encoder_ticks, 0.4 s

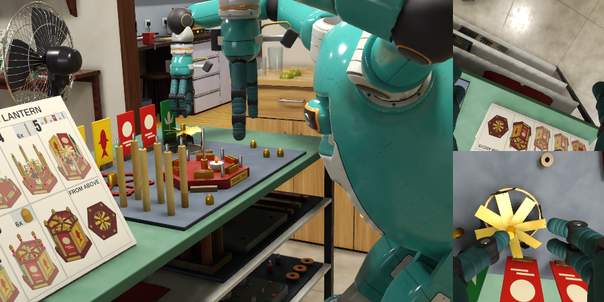R joints 119 101 -92 109 106 -81 -42, 460 -381 128, 1 6 -100, 28 96 6, 37, tips 0 -28 145, 12 26 146, -12 26 146. L joints 141 115 -84 129 -60 105 131, 327 354 254, 0 1 -100, 11 99 1, 126, tips 0 75 145, 12 -74 147, -12 -74 147. Torso joints 383. Base. Camera 355 1257 445, 0 -97 -26, -100 1 -4
3401,3198,1005,3292,3259,1127,1575,37,0,-28,145,12,26,146,-12,26,146,3652,3352,1091,3514,1361,3244,3539,126,0,75,145,12,-74,147,-12,-74,147,383,0,0,2048

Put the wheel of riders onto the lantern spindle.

3371,3203,998,3248,3249,1146,1518,37,0,-28,145,12,27,146,-12,26,146,3652,3352,1091,3514,1361,3245,3539,126,0,75,145,12,-74,147,-12,-74,147,383,0,0,2048
